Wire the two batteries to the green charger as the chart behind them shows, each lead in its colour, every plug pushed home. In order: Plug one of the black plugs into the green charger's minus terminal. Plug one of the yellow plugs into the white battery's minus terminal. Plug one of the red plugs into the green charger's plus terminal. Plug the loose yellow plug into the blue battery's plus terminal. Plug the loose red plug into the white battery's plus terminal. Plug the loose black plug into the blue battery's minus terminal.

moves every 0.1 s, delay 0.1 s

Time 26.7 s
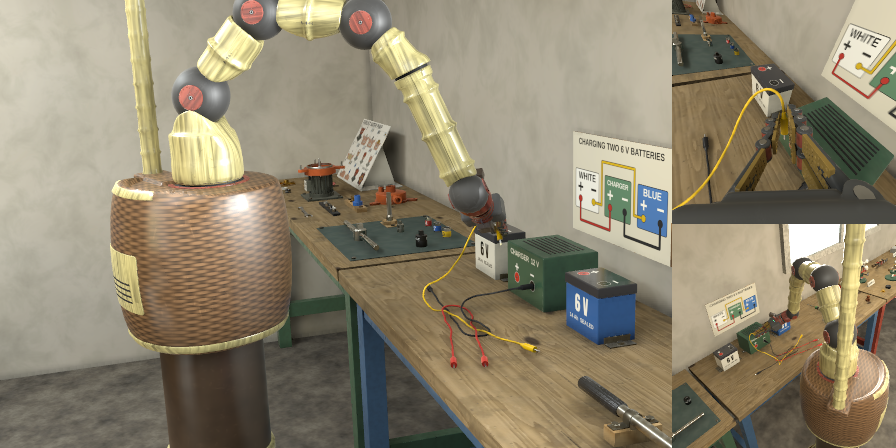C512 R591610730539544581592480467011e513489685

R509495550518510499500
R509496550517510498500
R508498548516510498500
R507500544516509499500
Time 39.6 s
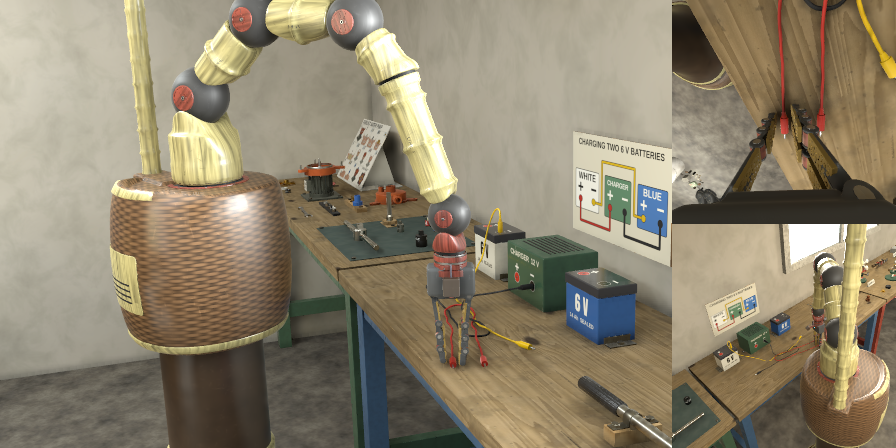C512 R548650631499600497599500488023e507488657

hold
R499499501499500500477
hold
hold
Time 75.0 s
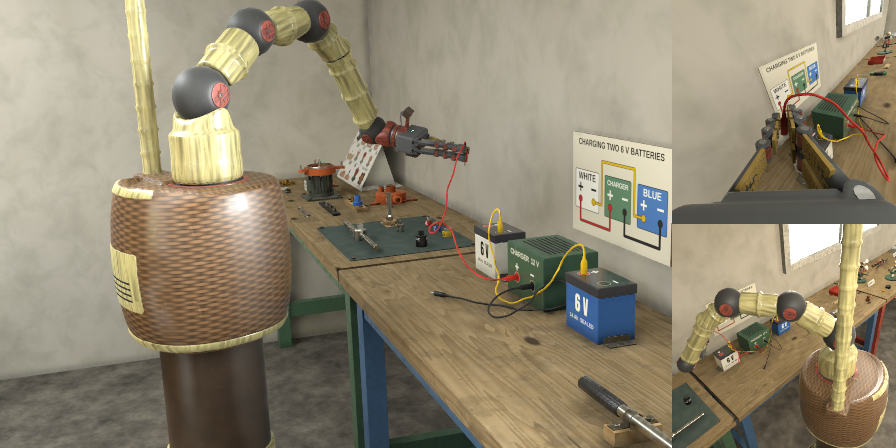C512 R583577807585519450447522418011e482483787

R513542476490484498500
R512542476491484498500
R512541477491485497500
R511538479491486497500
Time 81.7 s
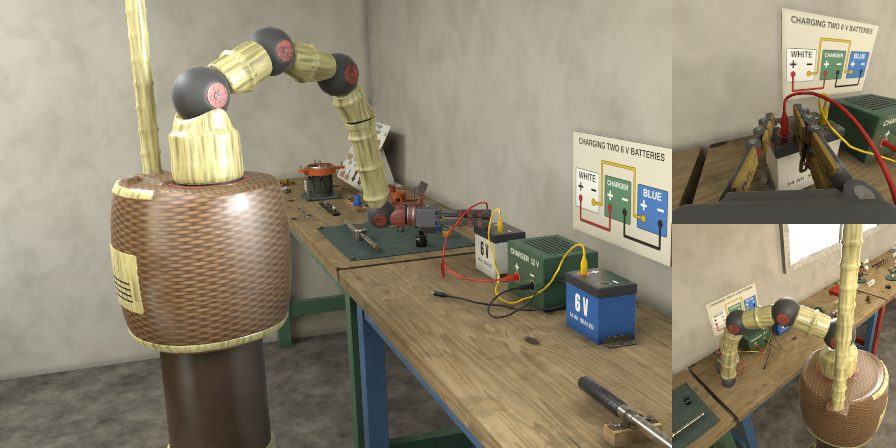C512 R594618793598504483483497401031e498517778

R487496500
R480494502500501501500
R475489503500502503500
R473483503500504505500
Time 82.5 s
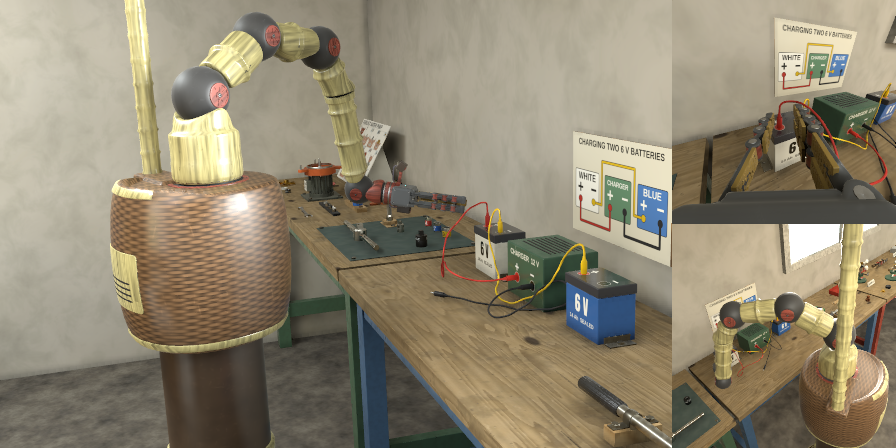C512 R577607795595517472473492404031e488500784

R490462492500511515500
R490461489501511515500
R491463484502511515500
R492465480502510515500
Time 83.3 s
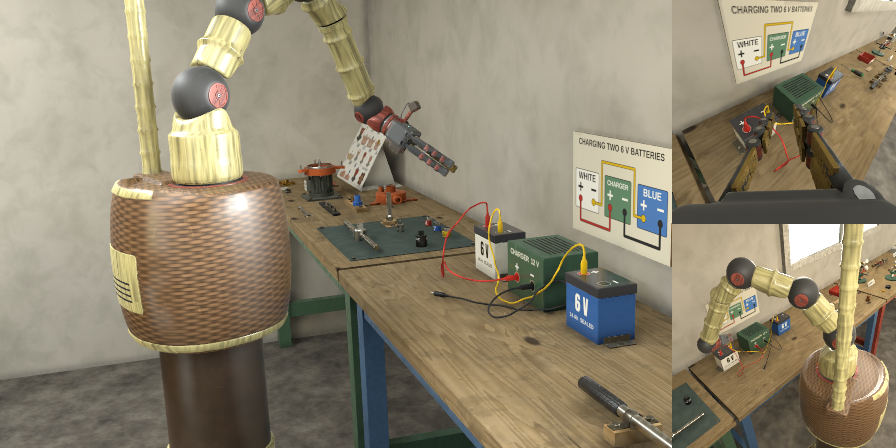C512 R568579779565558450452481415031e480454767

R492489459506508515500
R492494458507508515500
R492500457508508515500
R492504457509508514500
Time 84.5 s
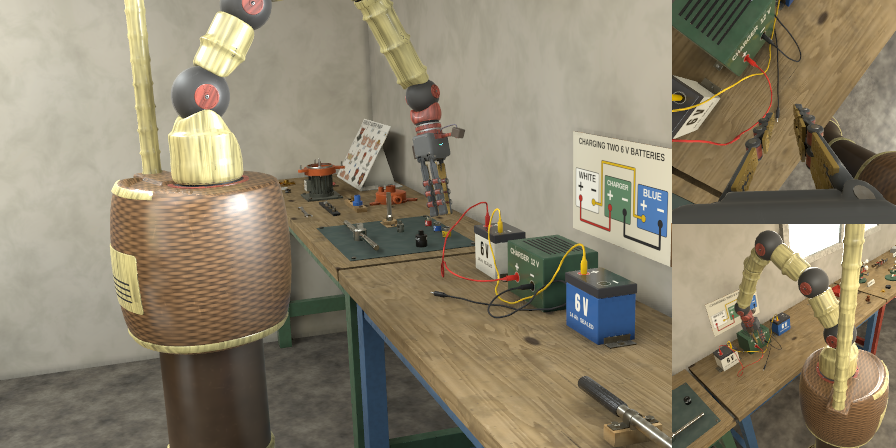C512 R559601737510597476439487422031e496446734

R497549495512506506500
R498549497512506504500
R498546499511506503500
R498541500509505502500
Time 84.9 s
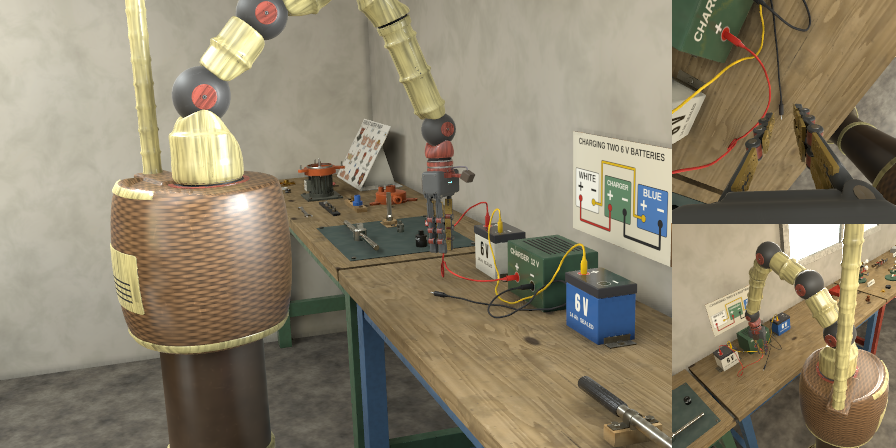C512 R559624735500600493432495427031e510460728

R497531500507504501500
R498520500505503500500
R498509501
R498502501
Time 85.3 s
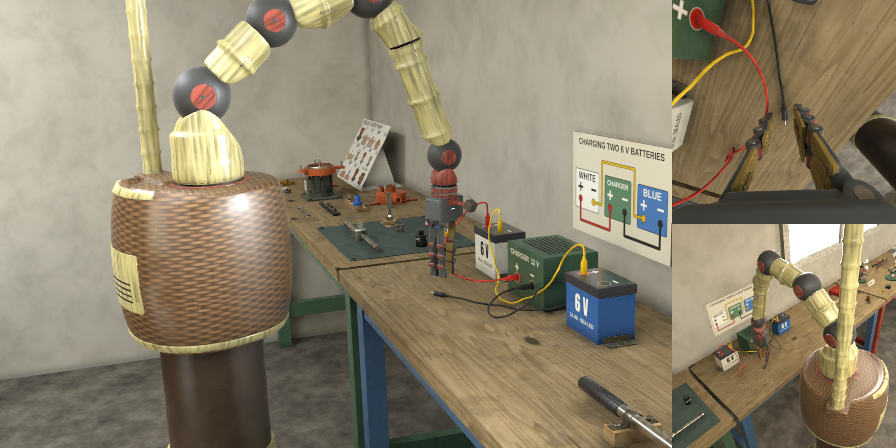C512 R559636735498600502428500430031e517472724

hold
hold
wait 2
R498498501
R497498502
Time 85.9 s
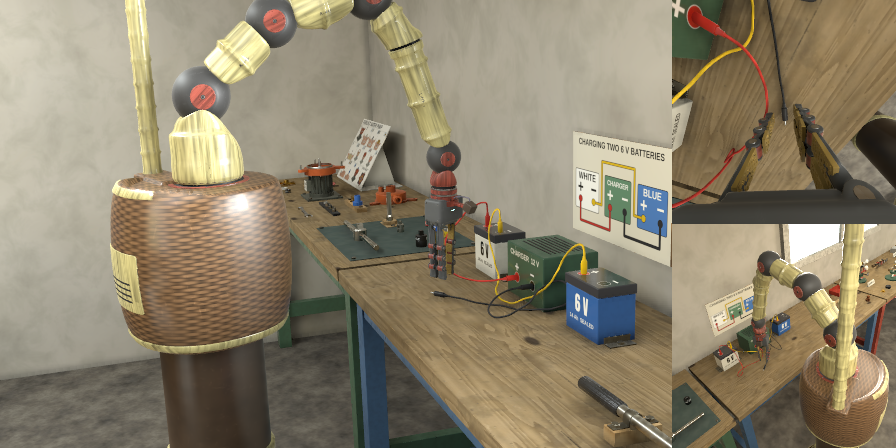C512 R559637735498600503428500430031e517472724

hold
hold
hold
R499502500500499500492
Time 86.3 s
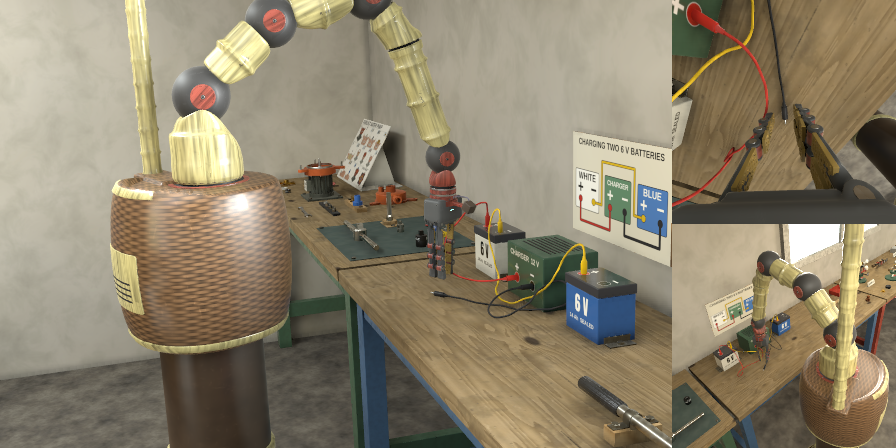C512 R559637736498600502428500430031e517472725

R499507500
R498514500500499500500
R499518500500498500500
R498520500
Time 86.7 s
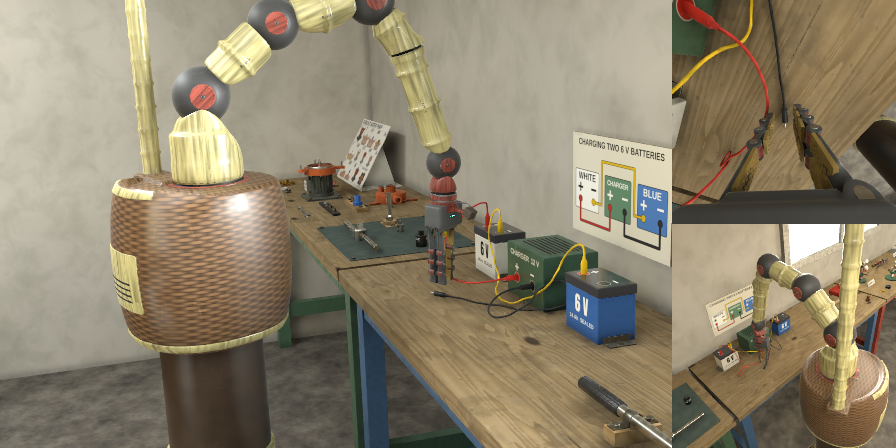C512 R559641736498600502430500429026e519475725

R499518500501499500500
R497514500
R499509500
R498505500
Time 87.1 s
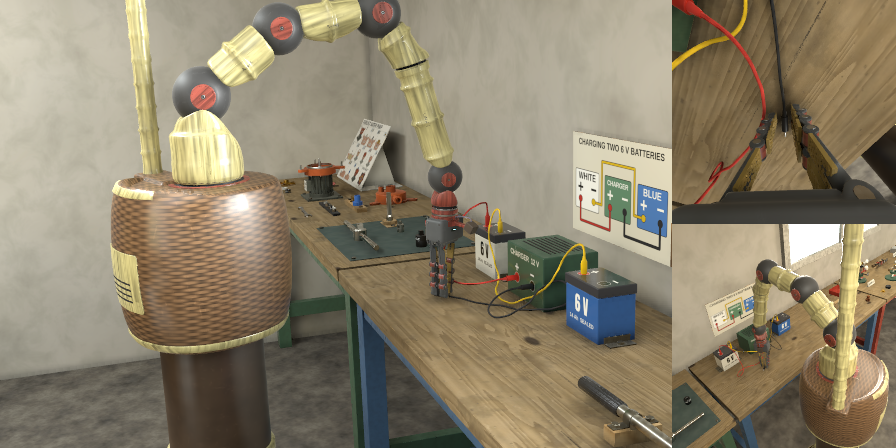C512 R559649736497600503431500428023e522483725

R498502500
hold
hold
hold
R499499500500500500477
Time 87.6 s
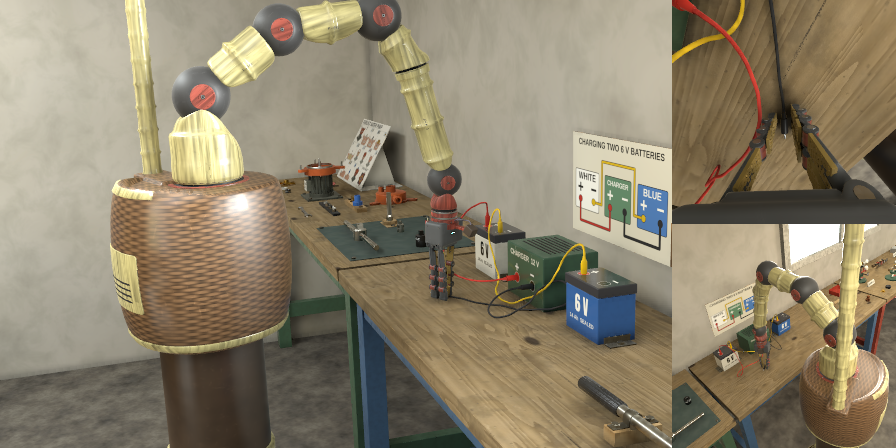C512 R559651736497600503431500428023e522484725

hold
hold
hold
hold
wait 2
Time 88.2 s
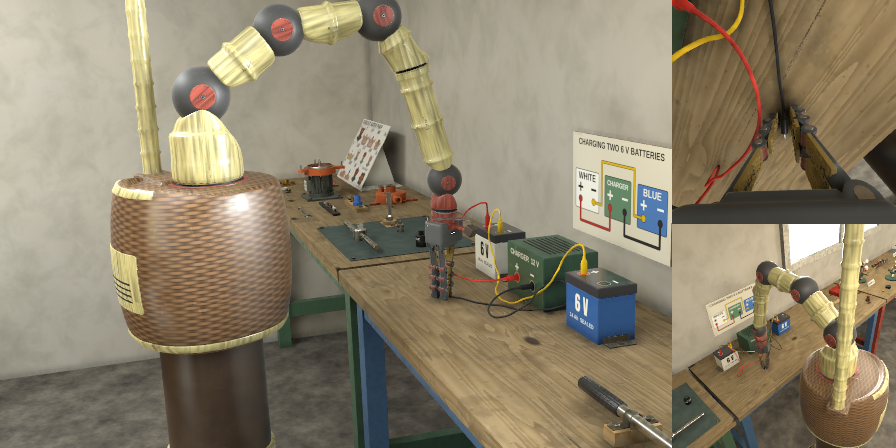C512 R559651736497600503431500428016e522485725

hold
hold
hold
hold
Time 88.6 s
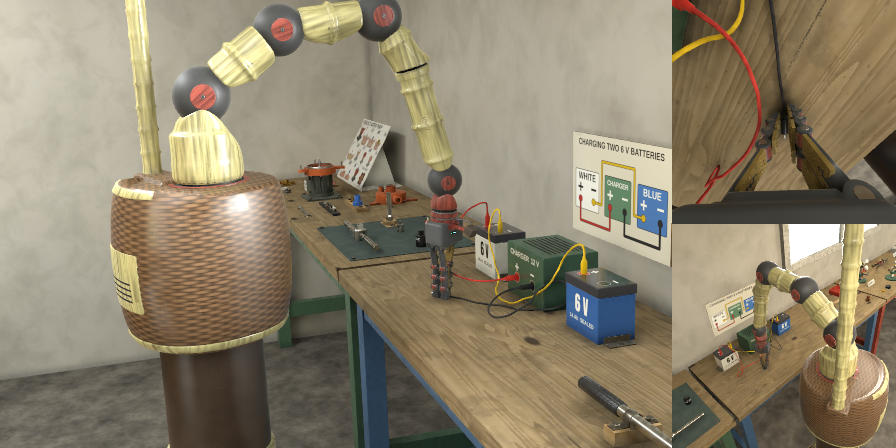C512 R559651736497600503431500428011e522485725

hold
R499495500
R499492500
R499486501499503500500
R498481501500508501500
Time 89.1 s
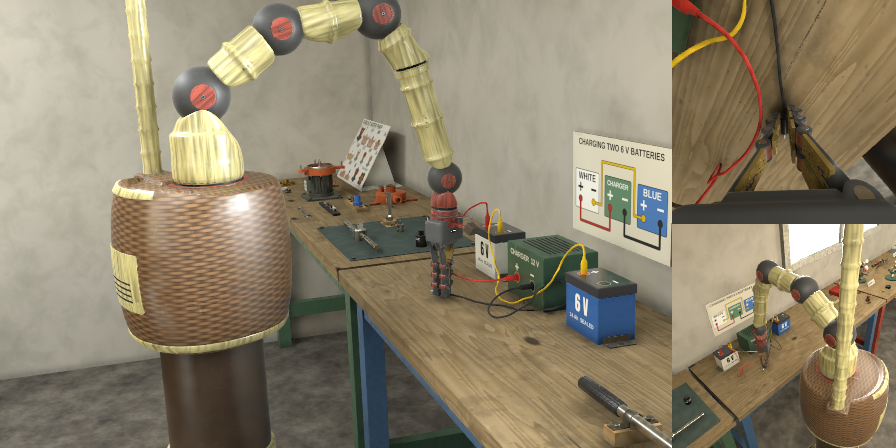C512 R559649736497600503430500428011e522483725

R499475500500513502500
R499472500501518503500
R499470500501521504500
R499470500502523505500
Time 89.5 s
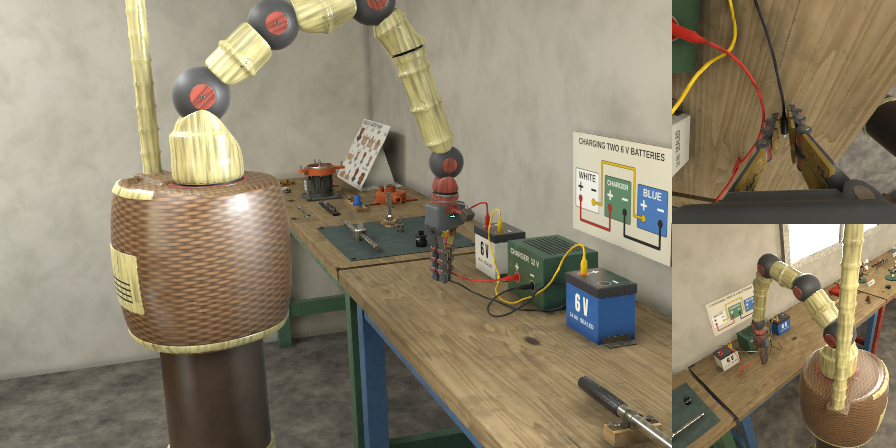C512 R559638736495600505416498446011e519476724

R500470499502524505500
R500471499502525505500
R500471499502525505500
R500470498502524505500
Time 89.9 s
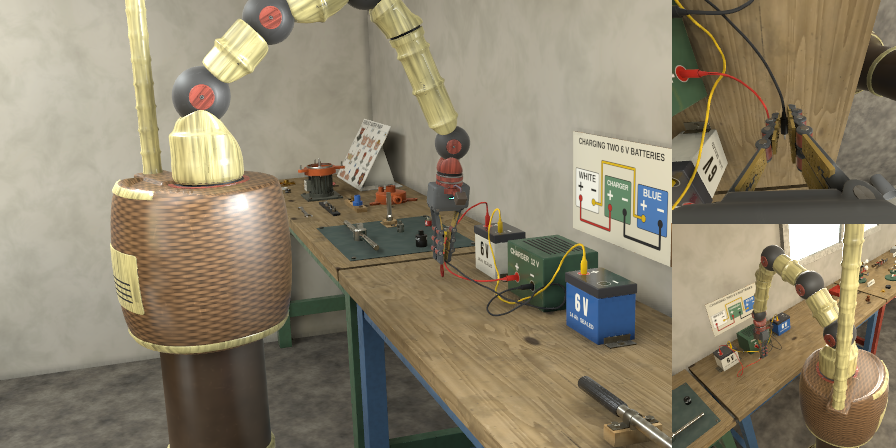C512 R559626735491599510402493479011e515467720

R502470497502523505500
R502471496502523506500
R503472494503524506500
R504472493503524506500
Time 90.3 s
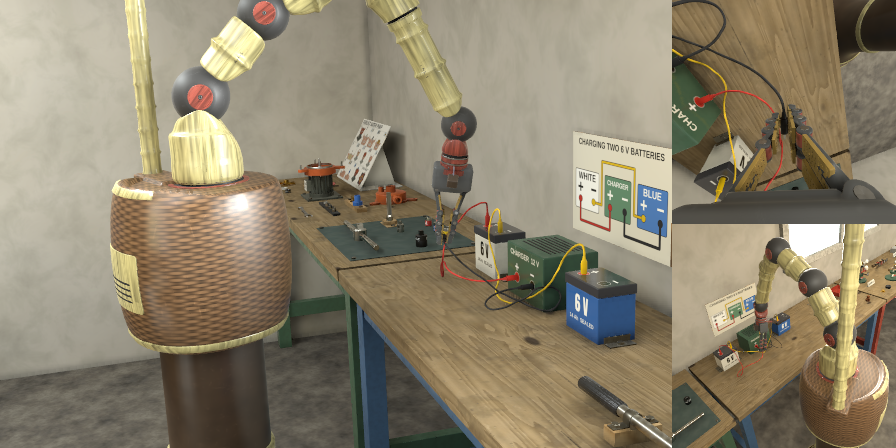C512 R560614734488598518402485515011e512459715

R505472492503523506500
R506473491503523506500
R507474489503524506500
R509474487504523507500
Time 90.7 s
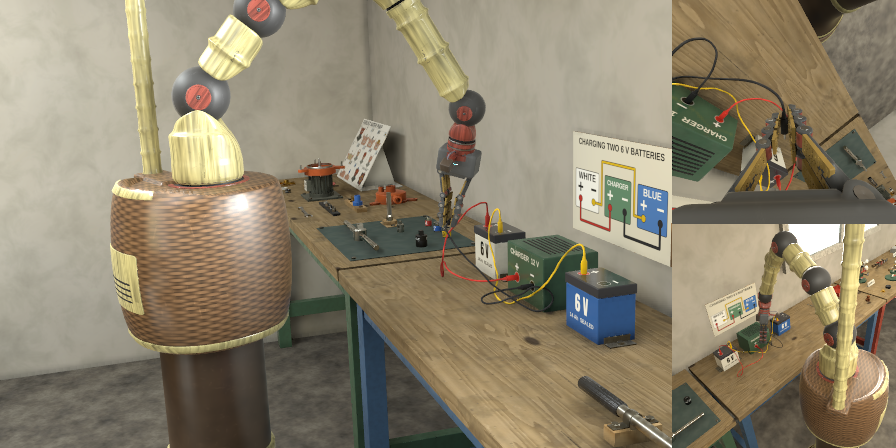C512 R564601729488595528418474551011e508452707

R510476485504523507500
R511479484504523507500
R512481483505523507500
R513481482505523508500
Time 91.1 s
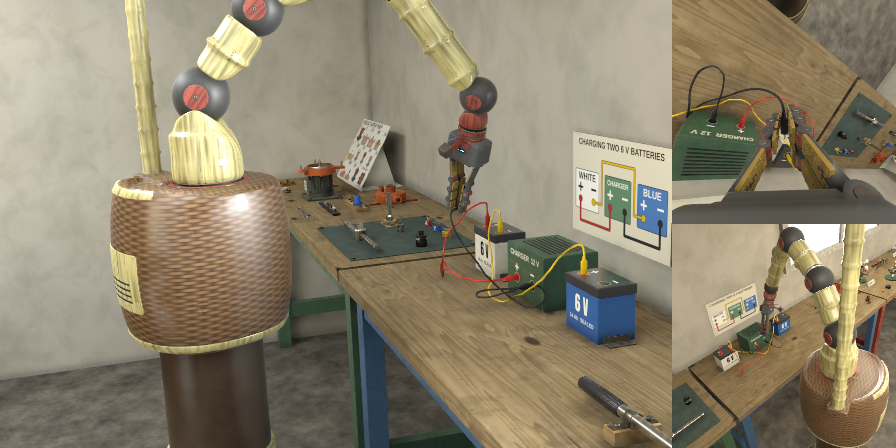C512 R568593723489592537440464571011e507451701

R514483480505523508500
R514485479505523508500
R514487479506523507500
R515487479506522507500
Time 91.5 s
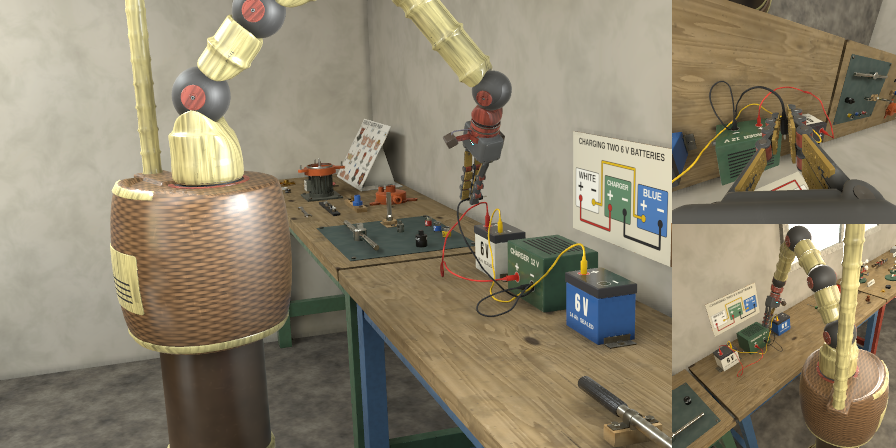C512 R575587714493587548472452583011e507451692

R516489478507522508500
R517490477507522509500
R517492476507522509500
R516492476508522509500
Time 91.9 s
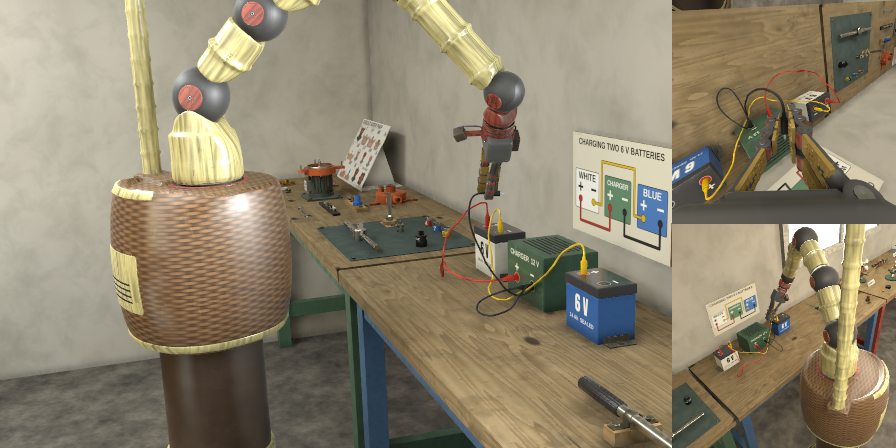C512 R583582704500581558507442581011e508454683

R516492477509521508500
R517493476509521508500
R517495476509521509500
R517496476510520509500
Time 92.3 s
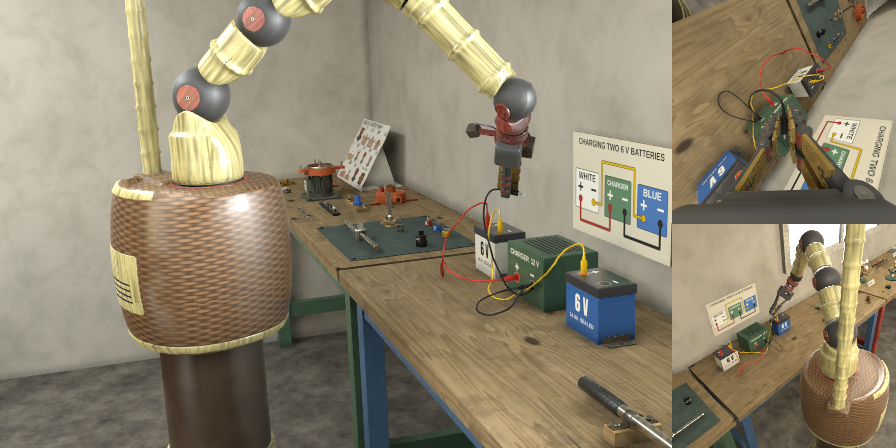C512 R590580693509573567539435565011e509459674

R518496475510520508500
R518497474511520508500
R518498475512520509500
R518498475513520509500
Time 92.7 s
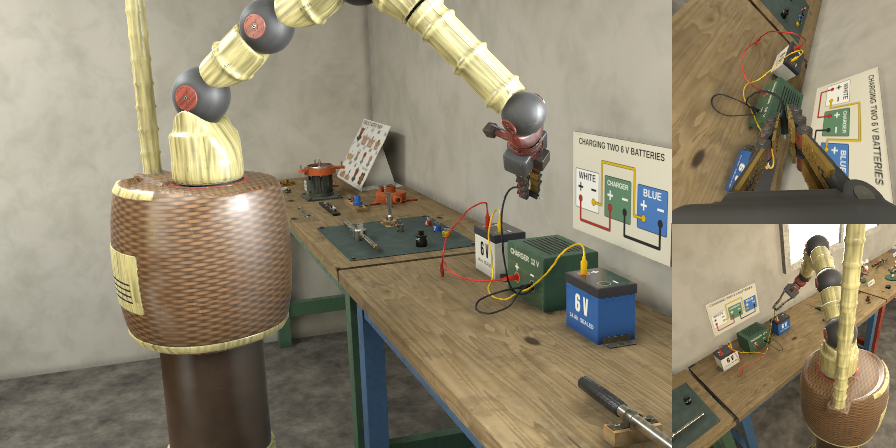C512 R600580680522563575567434535011e511469662

R519499474513519509500
R519501473514519508500
R519502474515518508500
R519503474515518508500
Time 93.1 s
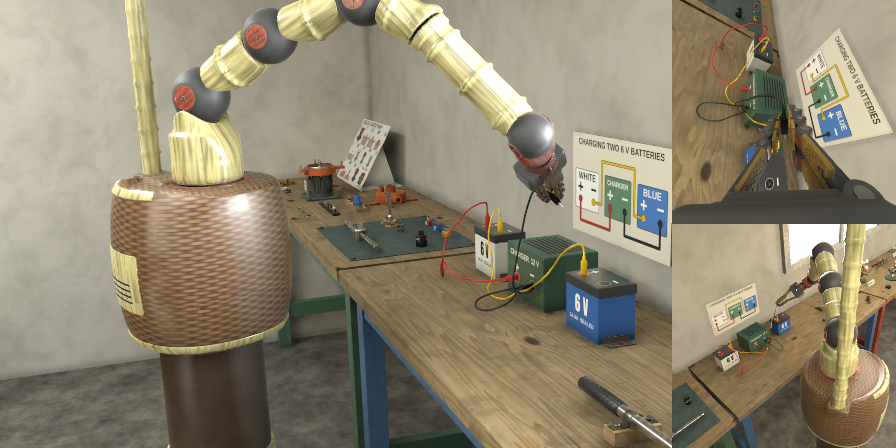C512 R609580668536550579581441501011e512480654

R519505474515517508500
R519507474516517508500
R518510475518516507500
R517514476518516506500
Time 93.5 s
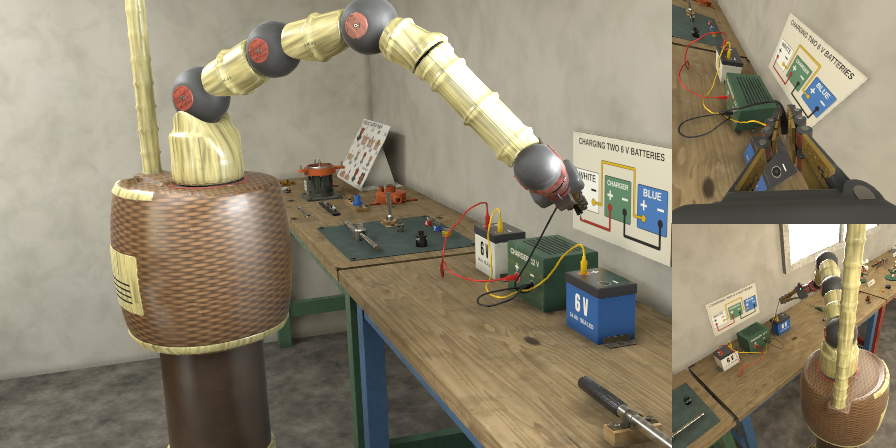C512 R618584657549536579584456468011e513494646

R515520480519516506500
R514524484519515506500
R510529489520514506500
R507531493520513505500
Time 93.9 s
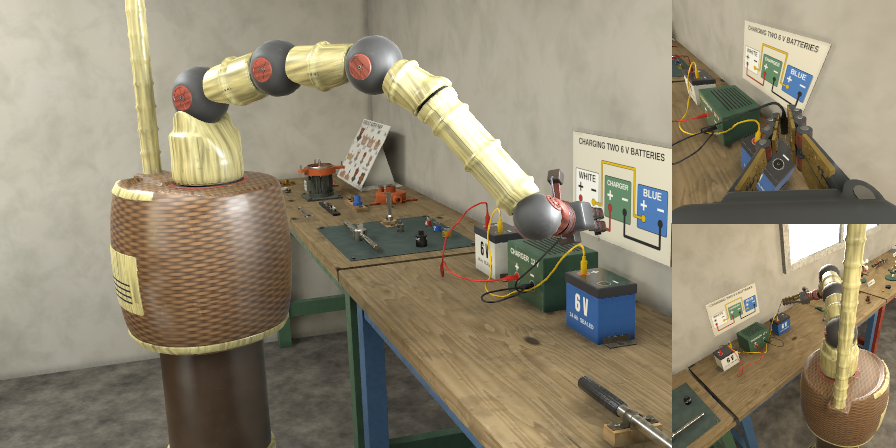C512 R624594649561521576579474444011e514508642

R504531497519512504500
R502527500516510503500
R500519501512507502500
R499510502507504501500
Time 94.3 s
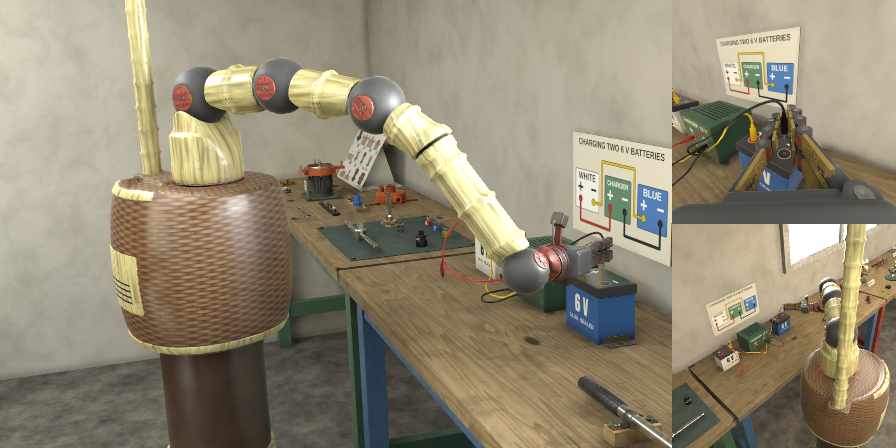C512 R626607648572506569570496428011e514527641

R498504501503502501500
hold
R498498501
hold
hold
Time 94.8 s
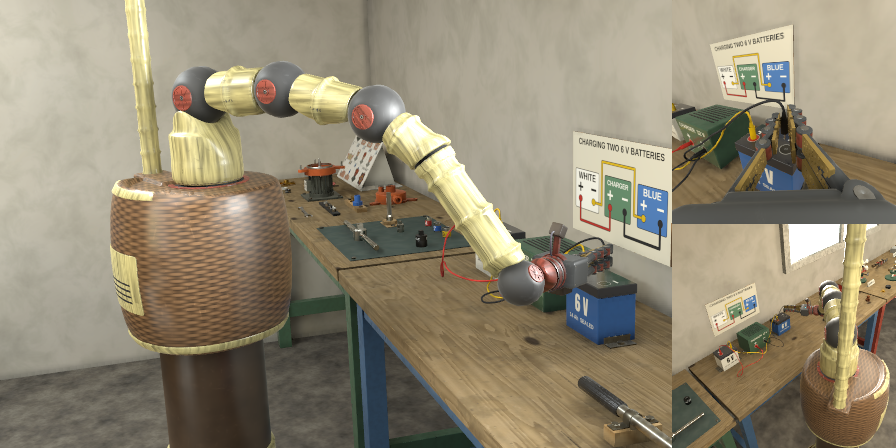C512 R626609648574504568568500426011e514531642

hold
hold
R498497501
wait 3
R498499500
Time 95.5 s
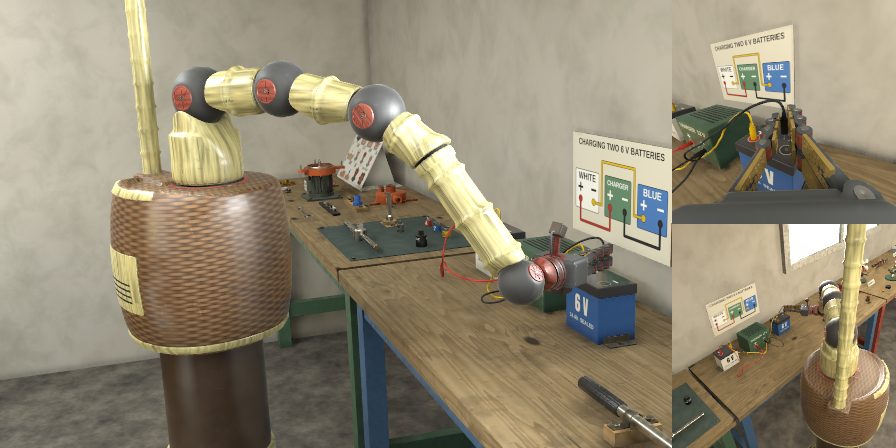C512 R626609648573504568568500426011e514531642

R499501500500500499500
R499502500
R498502500
R498501500
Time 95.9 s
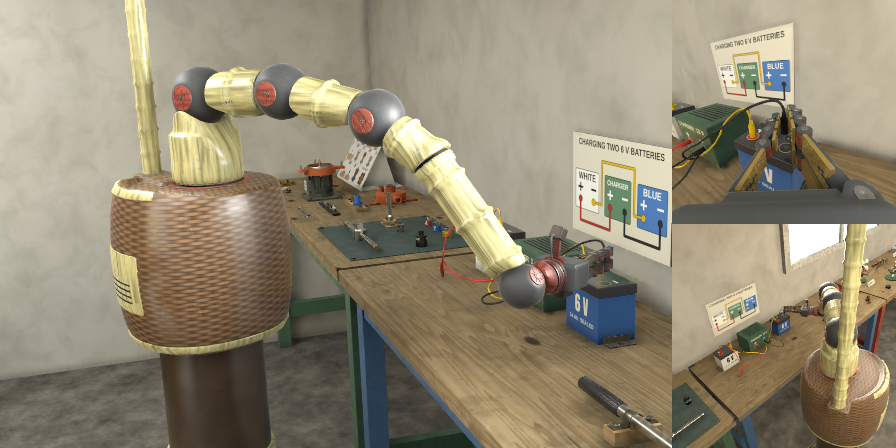C512 R627610648573503568568499427011e514533642

R498502500499500499500
R498503501
R498503501
R499502500
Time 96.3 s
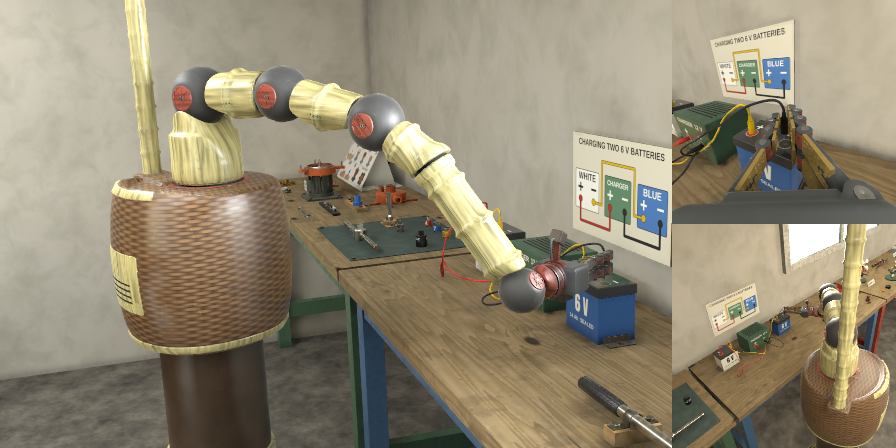C512 R626612648573503568568498427011e514535642

R499502500
R498503501
R498504501
R498503501
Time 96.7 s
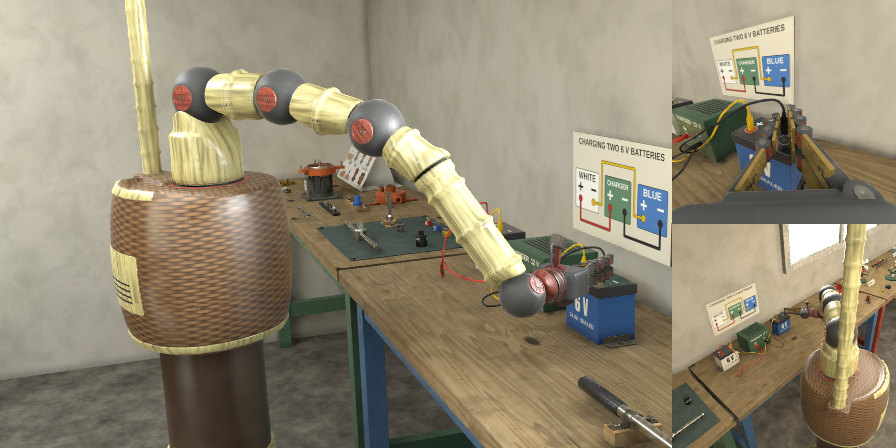C512 R627615648573503568568498427011e514538642

R498504501
R498503501
R498503501500500501500
R498503500
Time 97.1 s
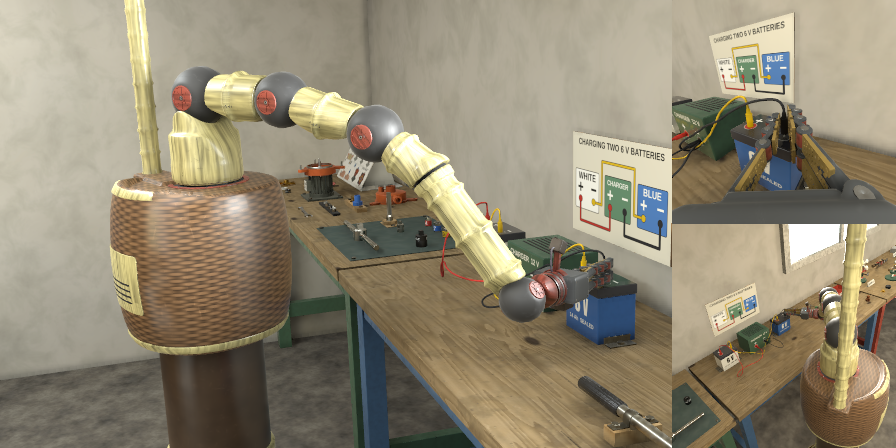C512 R627616648573503568568498427011e513541643

R497504500499500501500
R497505500
R497506500498501502500
R497507500
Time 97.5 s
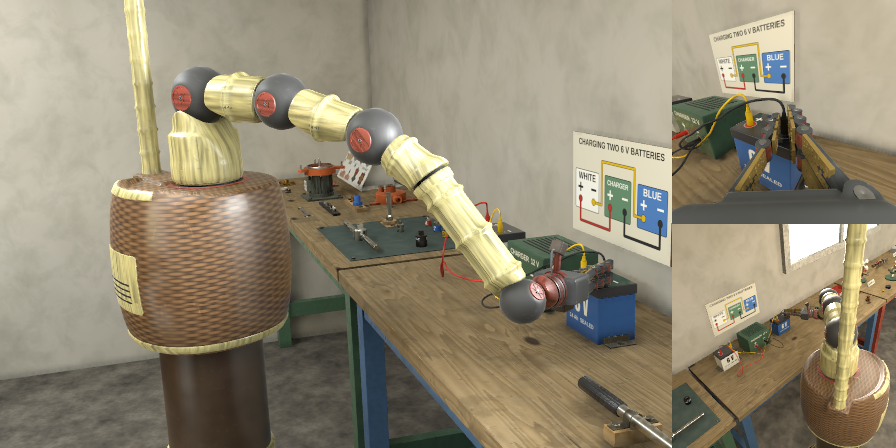C512 R627617648573503568568498427011e513542643

R497506500498500502500
R496508500
R496509500498500503500
R496511500
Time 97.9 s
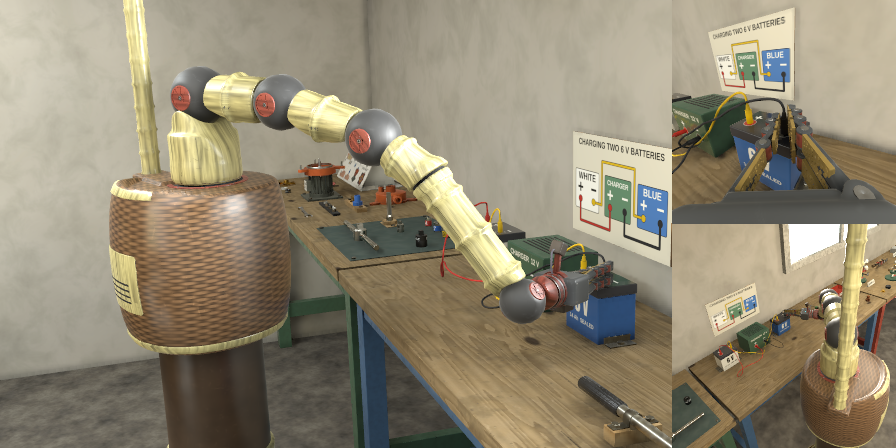C512 R627618648573504568568497427011e513543643

R496513500
R496515499498501503500
R496516499498501504500
R495515499
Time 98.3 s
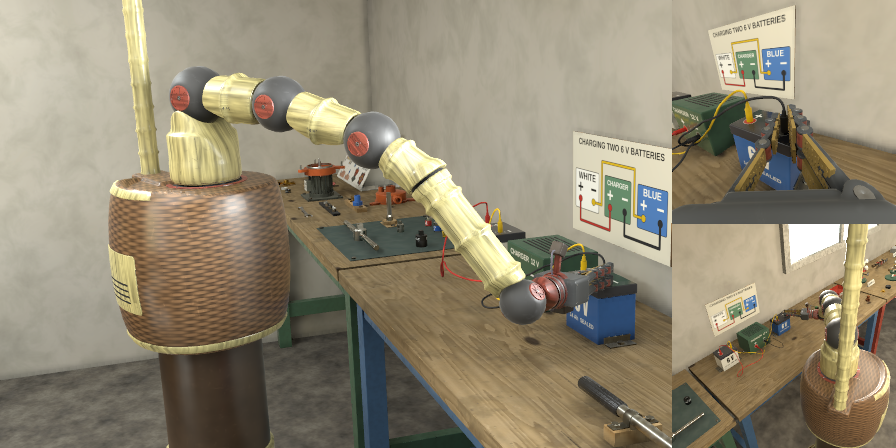C512 R627619647573505568568497427012e513544643

R499498500500500500500
hold
hold
hold
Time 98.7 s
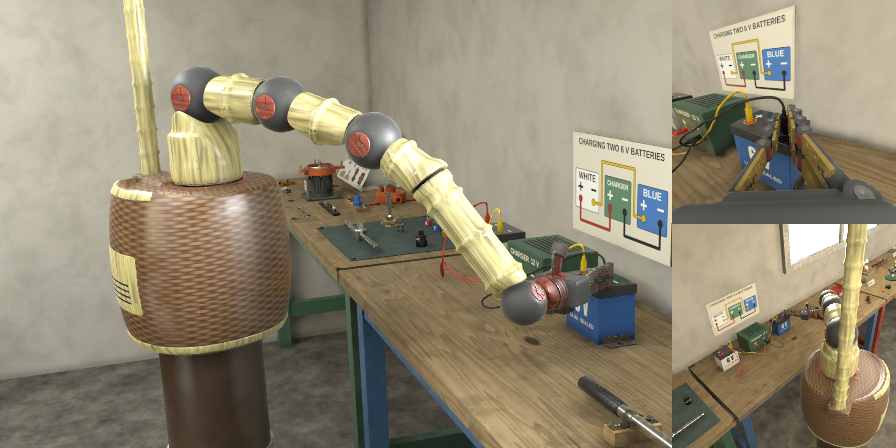C512 R627619647573505569569498427011e513544643

hold
hold
R499497500
R499496500
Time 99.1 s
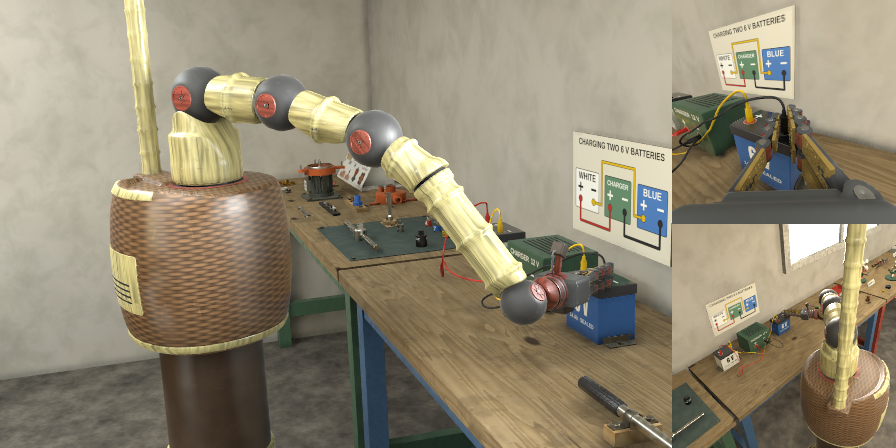C512 R627619647573505568569498427011e513543643

hold
hold
hold
R499496500500500499519
hold
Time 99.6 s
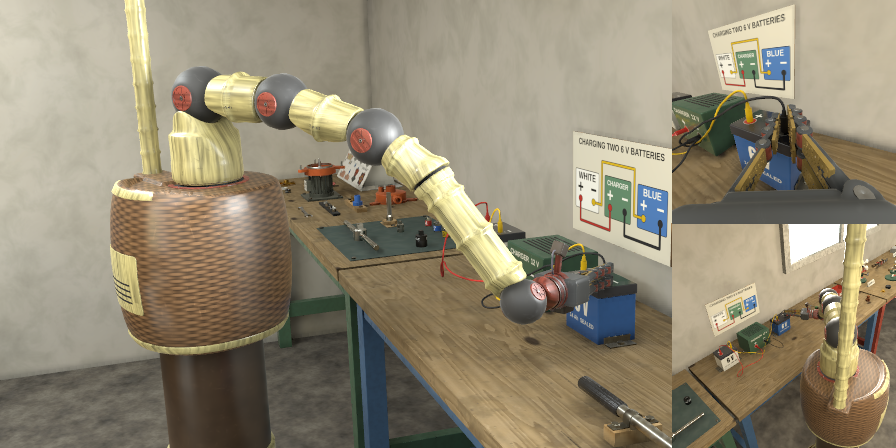C512 R627619647573505568568498427011e513542643

hold
hold
hold
hold
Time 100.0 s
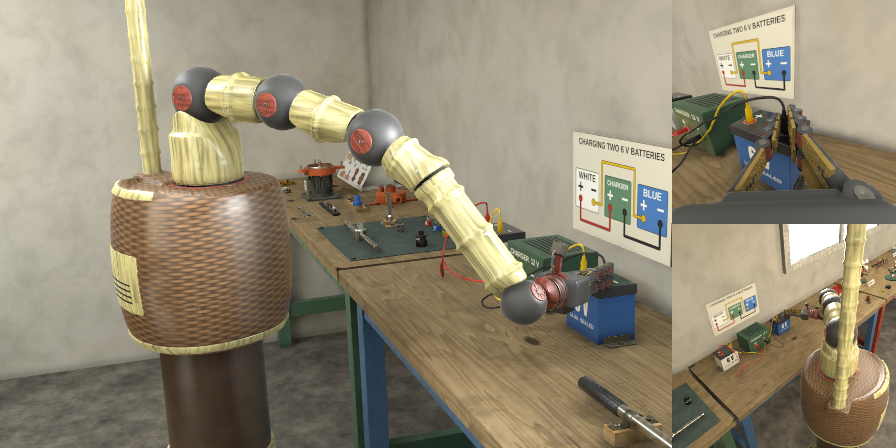C512 R627618647573505568569498427016e513542643

hold
hold
R497497499
R494496497
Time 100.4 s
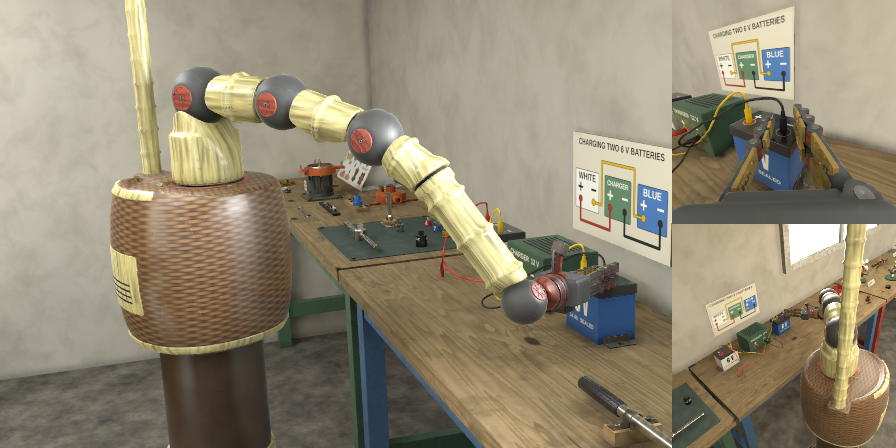C512 R627618647573505568568498427031e513542643

R489495493
R484494488499500500500
R479490483498500502509
R475484479496500504500
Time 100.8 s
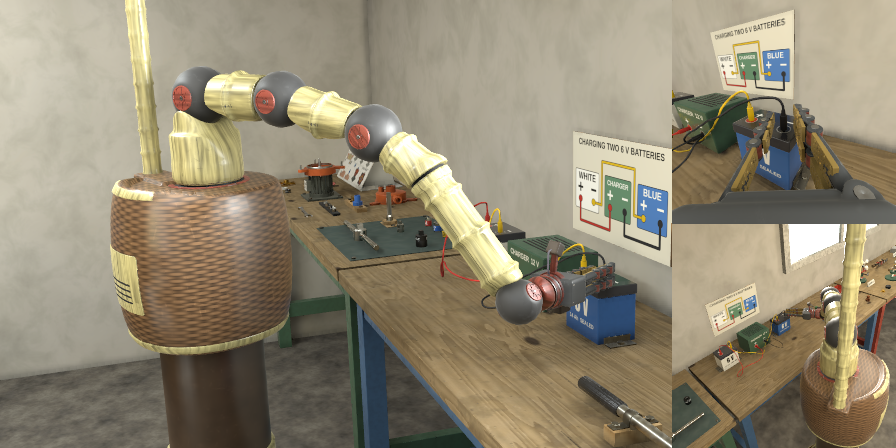C512 R623617644573505568568497427031e512539640

R474477477493500506524
R474471478491500509500
R476464480490499511537
R479460482489499513500
